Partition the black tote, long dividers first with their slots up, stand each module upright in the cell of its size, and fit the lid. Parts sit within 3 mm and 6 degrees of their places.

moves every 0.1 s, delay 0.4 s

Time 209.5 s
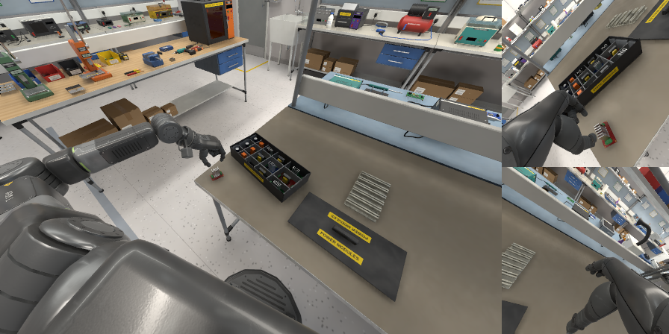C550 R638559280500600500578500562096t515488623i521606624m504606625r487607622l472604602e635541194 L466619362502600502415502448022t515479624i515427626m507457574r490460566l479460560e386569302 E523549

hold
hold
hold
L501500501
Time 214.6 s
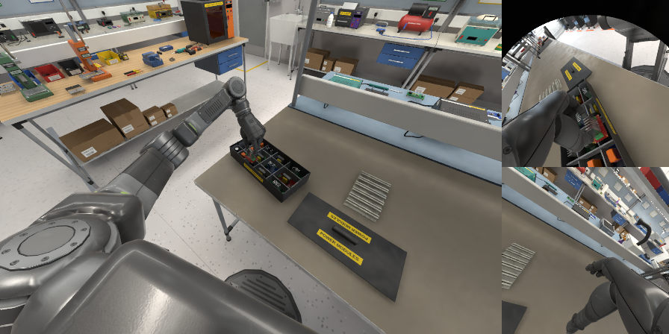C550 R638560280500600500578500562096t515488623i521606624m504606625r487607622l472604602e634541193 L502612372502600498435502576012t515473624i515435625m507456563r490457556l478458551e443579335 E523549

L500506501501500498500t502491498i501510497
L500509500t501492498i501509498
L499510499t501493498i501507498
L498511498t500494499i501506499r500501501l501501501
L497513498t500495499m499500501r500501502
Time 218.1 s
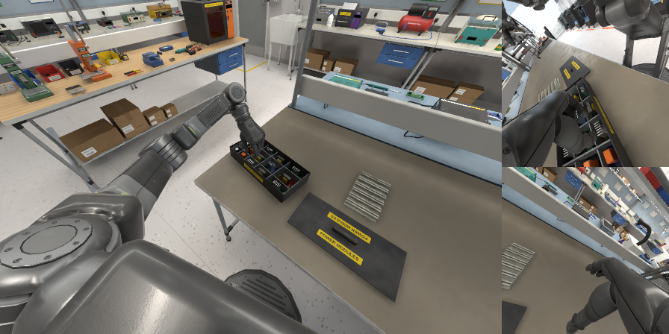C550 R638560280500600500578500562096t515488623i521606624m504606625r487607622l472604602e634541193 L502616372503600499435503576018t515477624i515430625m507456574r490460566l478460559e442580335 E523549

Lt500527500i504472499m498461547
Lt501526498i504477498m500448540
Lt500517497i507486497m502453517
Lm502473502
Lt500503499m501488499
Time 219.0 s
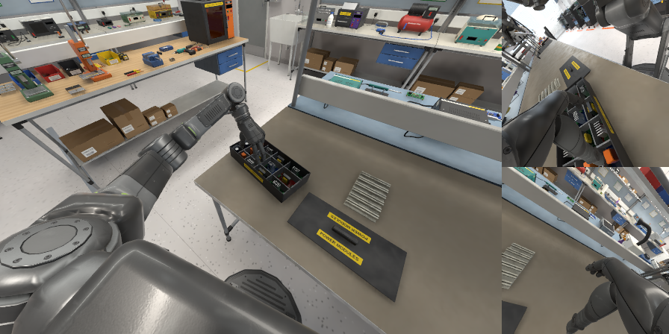C550 R638560280500600500578500562096t515488623i521606624m504606625r487607622l472604602e634541193 L502616372503600499435503576096t515511623i523397625m506396626r490460566l479461559e442581335 E523549

L526500473500483500500t500487500i500507499m500512500
L536500463500476500500t500487500i500508499m500512500
L543500456499471500500t500486500i500510500m500512500
L547499452499468499500t500486500i500511500m500512500
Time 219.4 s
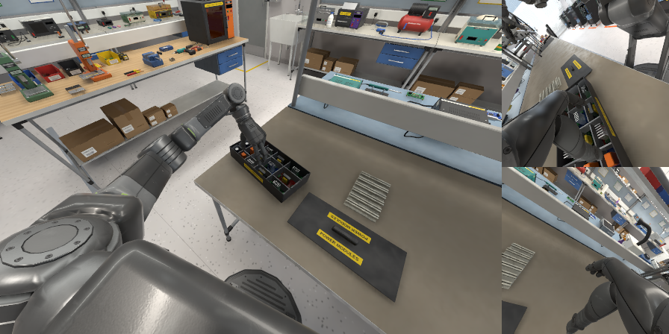C550 R638560280500600500578500562096t515488623i521606624m504606625r487607622l472604602e634541193 L504616370503600499432503573084t515502624i524404627m506401625r490460566l479461559e441581334 E523549

L549500450499466499500t500490500i500511500m500512500
L550500449500466499500t500498500i500511500m500511500
L550500449500467499500t500499500i500505500m500505500
L551500449500466499500t500498500i500505500m500503500
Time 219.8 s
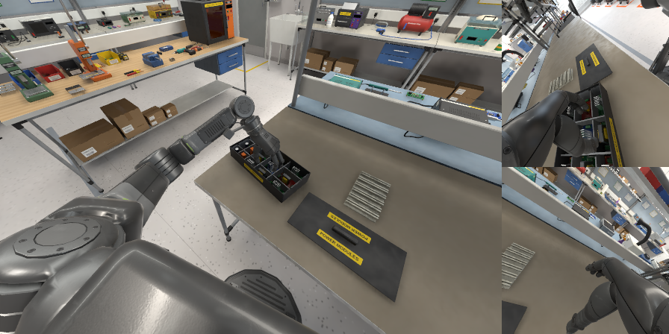C550 R638560280500600500578500562096t515488623i521606624m504606625r487607622l472604602e634541193 L519616356502600500412502547053t515485624i524416626m506417625r490460566l479461559e437589330 E523549

L550500450499466499500t500497499i500502499m500502499r500500499
L549500450499466500500t500499500i500503500m500501500r499500500
L549500450499466500500t500498500i500502500m500502500r500500499
L550499450500466500500t500497500i500502500m500502500r500500498l500499498
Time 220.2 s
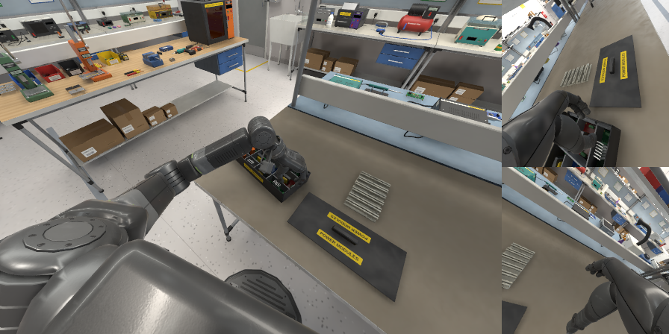C550 R638560280500600500578500562096t515488623i521606624m504606625r487607622l472604602e634541193 L539617337502600501400502503036t515479624i523427626m506428626r490460566l479461559e441597325 E523549

L548500452500467500500t500500501i501500500m500499500r500500501l500500501e574506470
L546502454500468500500t500501500i500499500r500500501e570491477
L535510465501475500500m500499500e550483490
L523518478501484500500e530482498
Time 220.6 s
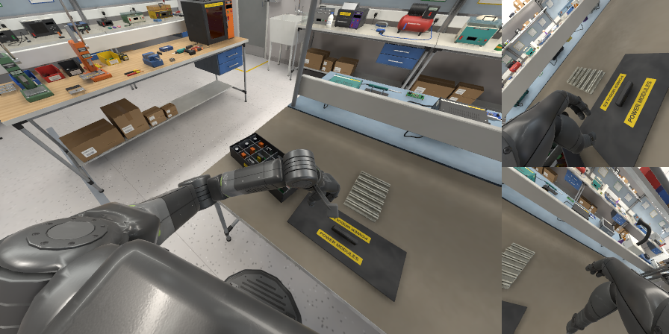C550 R638560280500600500578500562096t515488623i521606624m504606625r487607622l472604602e634541194 L559617317502600501409502458030t515476624i523430625m506431625r490460565l479461559e463605320 E523549

L510523490500492500500e512488504
L503520497e502491507
L499512500e499495505
Le500498502
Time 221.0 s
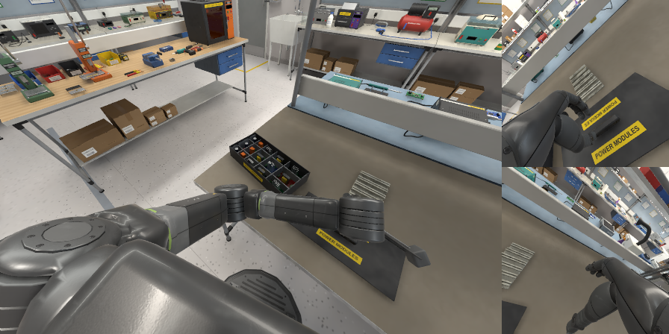C550 R638560281500600500578500562096t515488623i521606624m504606625r487607622l472604602e634540194 L575620301501600502431502427031t515476624i524430625m506430625r490460566l478461560e488603311 E523549

hold
hold
hold
hold
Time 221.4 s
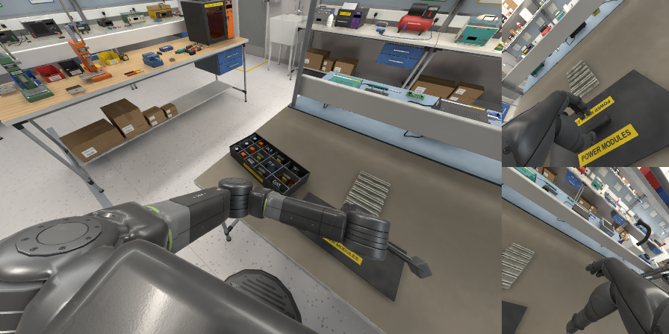C550 R638560281500600500578500562096t515488623i521606624m504606625r487607622l472604602e634540194 L577627299501600502434502424032t515476624i524430625m506430625r490460566l478461560e491599313 E523549

L499499501500499500500
L499499501
L499499501
hold
hold
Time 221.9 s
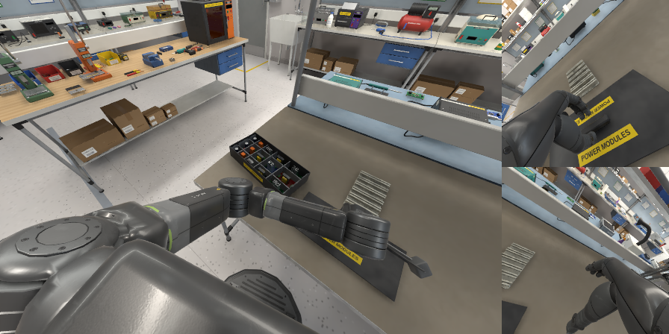C550 R638560281500600500578500562096t515488623i521606624m504606625r487607622l472604602e634540194 L577626299501600502434502425032t515476624i524430625m506430625r490460566l478461560e490599313 E523549

L499505500e499499501
L499511500e498498503
L499515500e498498504
L499514500t500497500i500503500m500503500e498498504
L499511500t500495500i500505500m500505500e499496504
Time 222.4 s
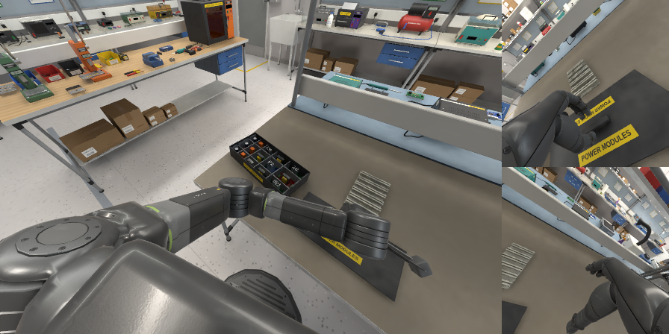C550 R638560281500600500578500562096t515488623i521606624m504606625r487607622l472604602e634540194 L577626299501600502435502424032t515476624i524430625m506430625r490460566l478461560e490599313 E523549

L499508501i500505500m500505500e500495504
Lt500496500i500505500m500505500
Lt500496500i500505500m500505500
Li500505500m500505500
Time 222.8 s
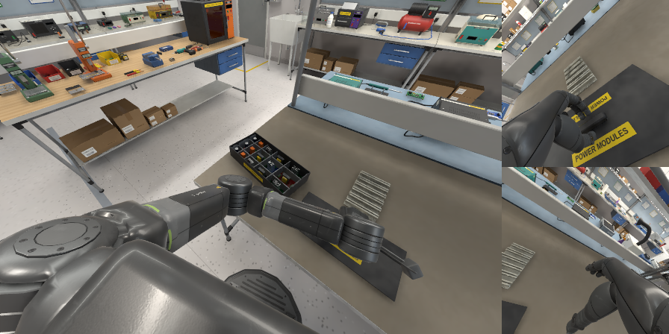C550 R638560280500600500578500562096t515488623i521606624m504606625r487607622l472604602e634540194 L577632299501600502435502424028t515475624i524431625m506431625r490460566l478461560e490598315 E523549

Lt500496500i500505500m500505500
Lt500496500i500505500m501500500
Lt500499500i500501500m500501500
Lt501488496i499506497m500506497r500500499l501500498e502495503
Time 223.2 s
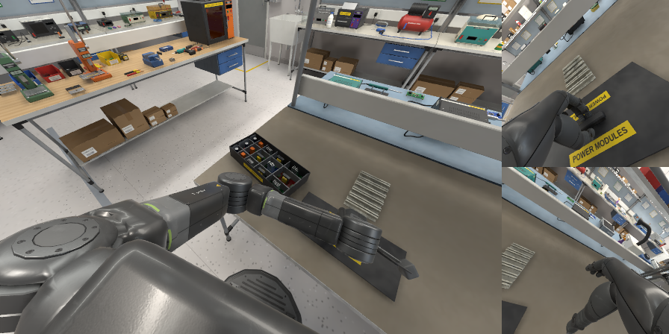C550 R638560281500600500578500562096t515488623i521606624m504606625r487607622l472604602e634540194 L577634299501600502435502424016t515470624i524438626m506438625r490460566l478461560e489597316 E523549

Lt502477491i498511495m499512494r500500497l501500497
Lt503471487i497515494m499515493
L499493501m499514493r500500497l501500497e503492504
L499484501t503472488i497516494r500500497e505486507
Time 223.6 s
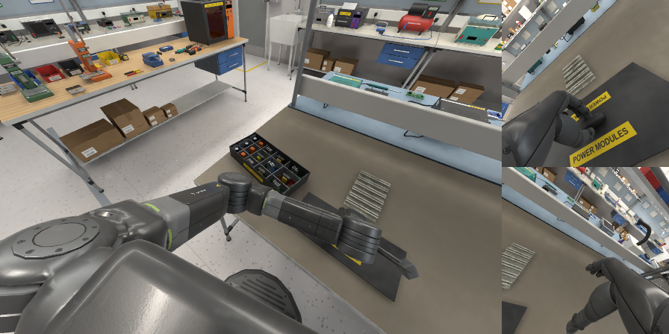C550 R638560281500600500578500562096t515488623i521606624m504606625r487607622l472604602e634540194 L577634299501600502435502424013t515468625i524440626m506439626r490460566l478461560e489597316 E523549

L499470501m499515493r500500497l501499498e509475513
L499457501r500500497l500500498e512463517
L492454509500501500500e503462521
L480462524500502500500m498514493r500499497l500500498e483473524
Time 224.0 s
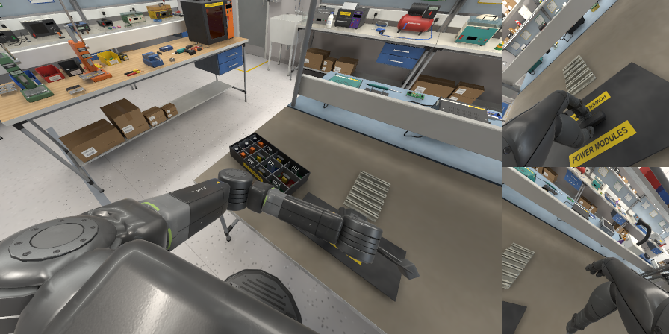C550 R638560281500600500578500562096t515488623i521606624m504606625r487607622l472604602e634540194 L577633299501600502435502424010t515466624i523441625m507441625r490460562l479461556e490595317 E523549

L468477540500502500500e462486527
L460489551500503500500e447492527
L456496556500503500500r500499499l500499499e439493524
L455499557500504500500e436493519
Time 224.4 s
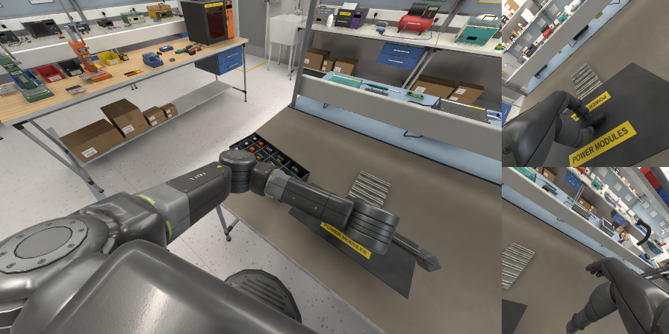C550 R638560281500600500578500562096t515488623i521606624m504606625r487607622l472604602e634541194 L575618302501600502434502425010t515466624i523441625m508441625r490460559l479461554e492583324 E523549

L455499557500504500500e436492514
L456499555499504500500r499499499l500499499e438491508
L455498556500503500500e441489504
L455498557500503500500e444488500
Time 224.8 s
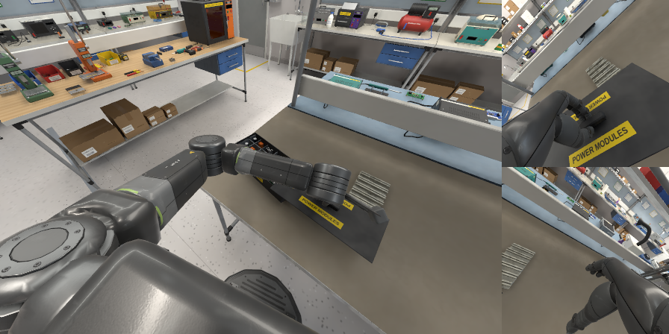C550 R638560281500600500578500562096t515488623i521606624m504606625r487607622l472604602e634540194 L560614321501600502432502427010t515466624i523441625m507441625r490459557l479460552e473579334 E523549

L454499557500503500500e449488497
L455498557500503500500e454488494
L457498555500503500500e461489493
L461498549500503499500e470490493
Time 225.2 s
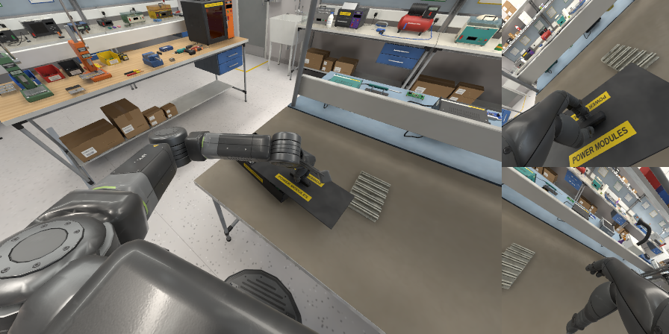C550 R638560280500600500578500562096t515488623i521606624m504606625r487607622l472604602e634540193 L542614343501600502428502431010t515466624i523441625m507441625r490458556l478459551e448575337 E523549

L469501538e478494494
L481506522501501500500
L491508509
hold
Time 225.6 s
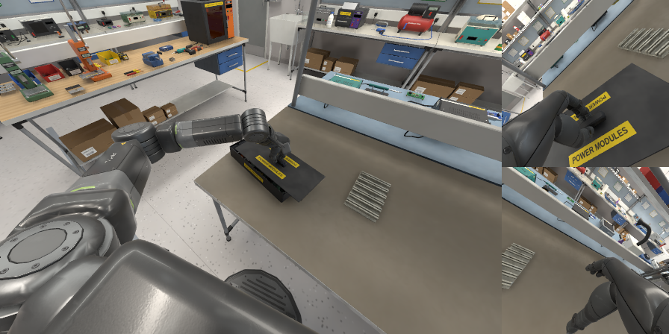C550 R638560280500600500578500562096t515488623i521606624m504606625r487607622l472604602e634541193 L526614365501600501425502434010t515466624i523441625m507441625r490458556l478459551e430571335 E523549

L499500500
hold
hold
hold
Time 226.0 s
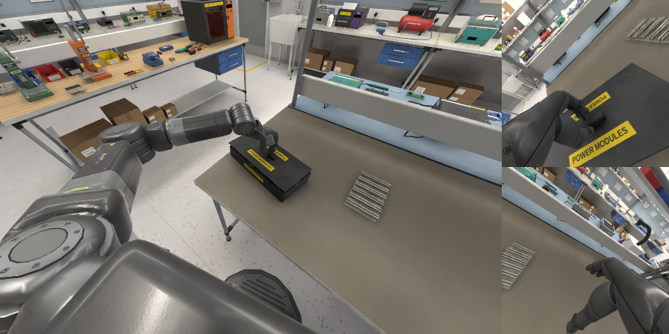C550 R638560280500600500578500562096t515488623i521606624m504606625r487607622l472604602e634541193 L519616374501600502424502435010t515466624i523441625m507441625r490458556l478459551e424570333 E523549

hold
L500498499
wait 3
L499501499500501499500
L499503500500501498500
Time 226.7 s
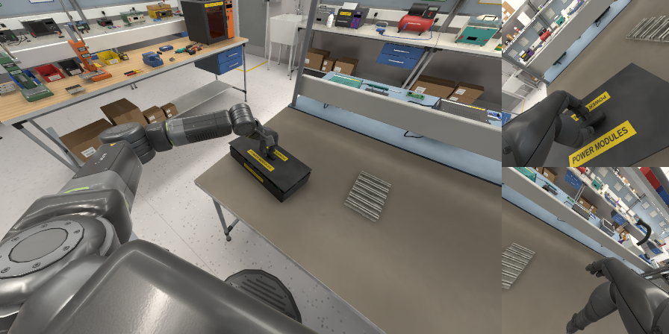C550 R638560280500600500578500562096t515488623i521606624m504606625r487607622l472604602e634541193 L519617374501600502424502435010t515466624i523441625m507441625r490458556l478459551e424570333 E523549

L499505500
L499505500500501499500
L499504499
L499503500
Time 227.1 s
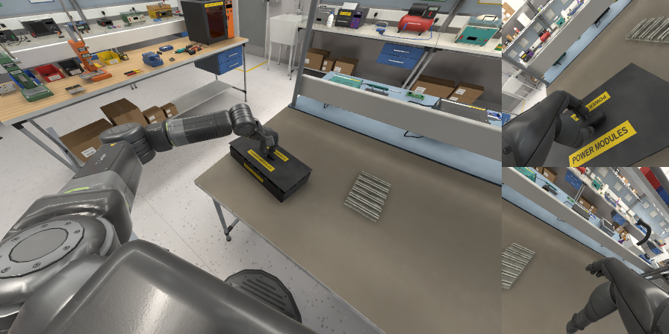C550 R638560280500600500578500562096t515488623i521606624m504606625r487607622l472604602e634541193 L519617374502600502423503436010t515466624i523441625m507441625r490458556l478459551e424570333 E523549

L499503500
L499504500
L499504499
L499503500
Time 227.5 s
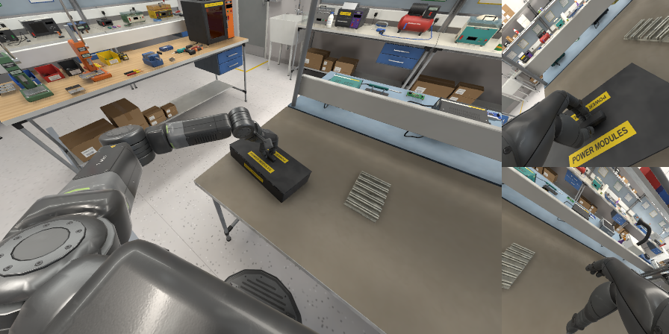C550 R638560280500600500578500562096t515488623i521606624m504606625r487607622l472604602e634541193 L519619374503600502423504437010t515466624i523441625m507441625r490458556l478459551e424571333 E523549

hold
L499500499
hold
L499499500
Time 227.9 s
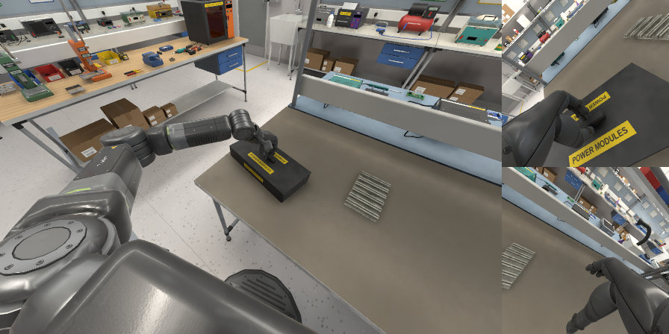C550 R638560280500600500578500562096t515488623i521606624m504606625r487607622l472604602e634541193 L519621374503600502423504437010t515466624i523441625m507441625r490458556l478459551e424572333 E523549

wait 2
Lt501485495i499508497m499507497
L499499499t500499500i500501500m500501500
Lt500501500i500499500m500499500
Lt500501500i500499500m500499500
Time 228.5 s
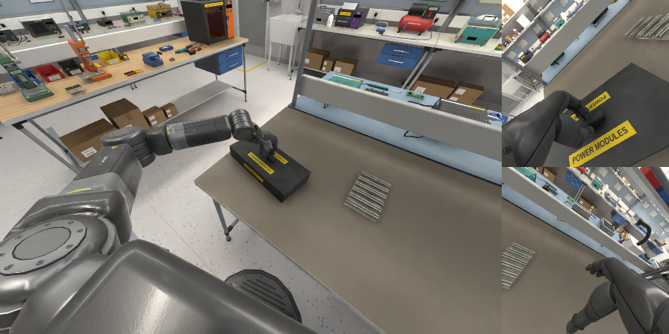C550 R638560280500600500578500562096t515488623i521606624m504606625r487607622l472604602e634541193 L519621374503600502423504437010t515466624i523441625m507441625r490458556l478459551e424572333 E523549

Lt500501499i500498499m500498499
L499498500t500502500i500497500m500497500
L499492500t500508500i500491500m500491500r500501504l500500502
L499484500t500513500i500487500m500487500l500501503
L499473499t500513500i500487500m500487500r500503504l501502506
L499463498r500501505
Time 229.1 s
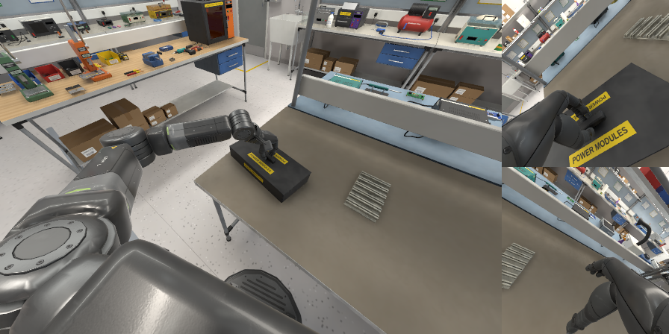C550 R638560280500600500578500562096t515488623i521606624m504606625r487607622l472604602e634541193 L519621374503600502423504437015t515469624i523438625m507438625r490458556l478459551e424572333 E523549

L497451493i501497500l500500503
L494445488r500499503l500500502e493475503
L492444483r500500502l500500502e492474502
L491448481r500500502e493475501
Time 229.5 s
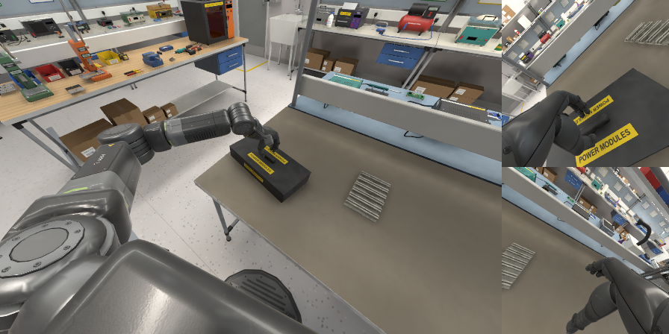C550 R638560280500600500578500562096t515488623i521606624m504606625r487607622l472604602e634541193 L519614373503600502423504437043t515482624i523424625m507424625r490461561l478460556e423570333 E523549

L492460484
L494473490
L497487495
hold
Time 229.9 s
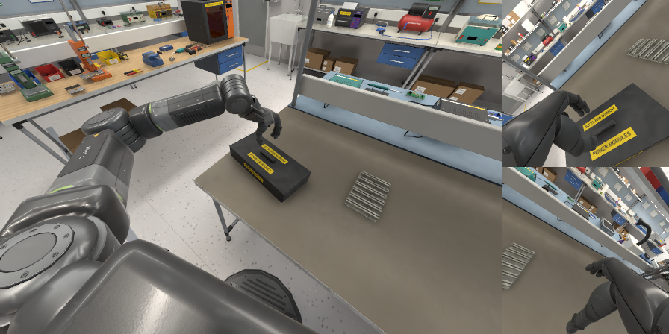C550 R638560280500600500578500562096t515488623i521606624m504606625r487607622l472604602e634541193 L517592368504600502423504437047t515484624i524423625m507422625r490460565l478461559e421561334 E523549

L499499500
hold
hold
hold
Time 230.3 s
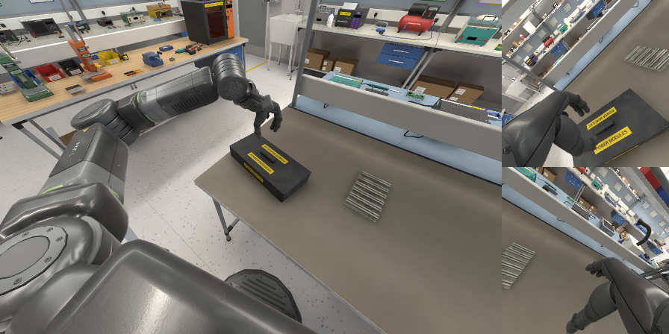C550 R638560280500600500578500562096t515488623i521606624m504606625r487607622l472604602e634541193 L515583365503600502423504436047t515484624i524423625m507422625r490460566l478461559e420556334 E523549

hold
hold
hold
hold
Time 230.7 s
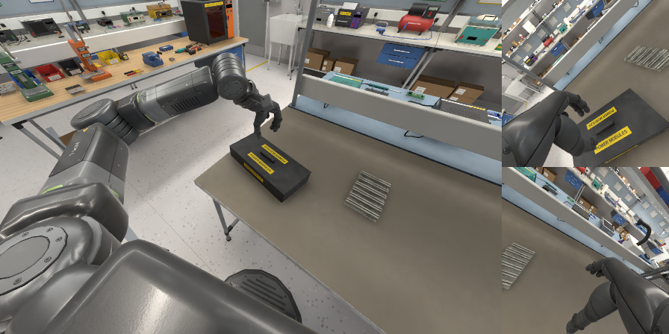C550 R638560280500600500578500562096t515488623i521606624m504606625r487607622l472604602e634541193 L515583365503600502423504437047t515484624i524423625m507422625r490460566l478461559e420556334 E523549

hold
hold
hold
hold
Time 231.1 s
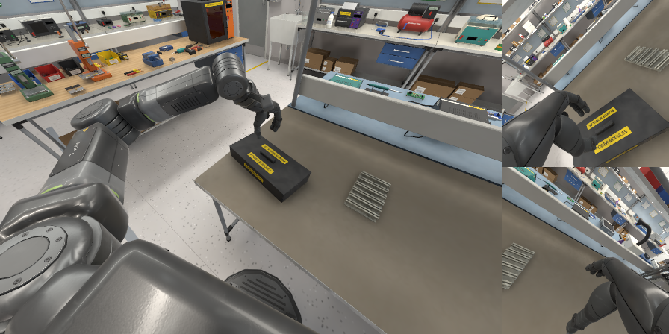C550 R638560280500600500578500562096t515488623i521606624m504606625r487607622l472604602e634541193 L515583365503600502423504437047t515484624i524423625m507422625r490460566l478461559e420556334 E523549

done
